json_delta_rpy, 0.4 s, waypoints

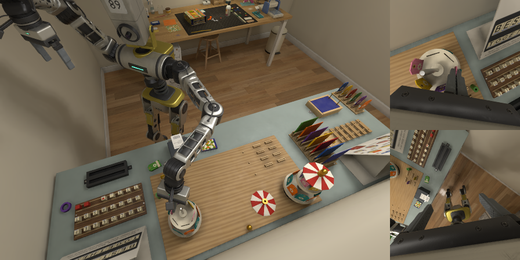R 398 -67 565, 0 0 -100, 0 -100 0, 110. L 598 464 184, 41 7 -91, 15 -99 -1, 1. Base. Camera 682 620 921, -51 -27 -82, -44 90 -2

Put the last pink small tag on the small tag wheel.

{"right": {"position": {"x": -0.3, "y": 0.0, "z": 0.1}}, "left": {"position": {"x": -15.5, "y": 2.1, "z": 0.1}, "rotation": {"roll": -0.3, "pitch": 0.1, "yaw": -21.0}, "grip": 0.00}}
